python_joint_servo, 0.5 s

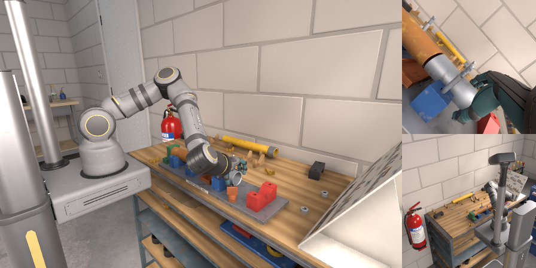R joints 16 62 -60 114 -60 -94 44, 368 -308 69, 40 4 -92, 91 8 40, 57, tips 13 4 105, 18 74 105, 3 74 105. Torso joints 575. Base. Camera -130 -712 411, 63 72 -28, 75 -66 -4
arm.servo_j([0.271, 1.080, -1.048, 1.993, -1.044, -1.645, 0.761])
arm.gripper.move(0.057)
arm.move_thumb(0.013, 0.004, 0.105)
arm.move_index(0.018, 0.074, 0.105)
arm.move_middle(0.003, 0.074, 0.105)
torso.move(0.575)
base.move(0.000, 0.000, 0.000)

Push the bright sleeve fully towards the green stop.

arm.servo_j([0.270, 1.080, -1.049, 1.994, -1.044, -1.645, 0.761])
arm.gripper.move(0.037)
arm.move_thumb(0.013, 0.017, 0.104)
arm.move_index(0.017, 0.062, 0.105)
arm.move_middle(0.004, 0.063, 0.105)
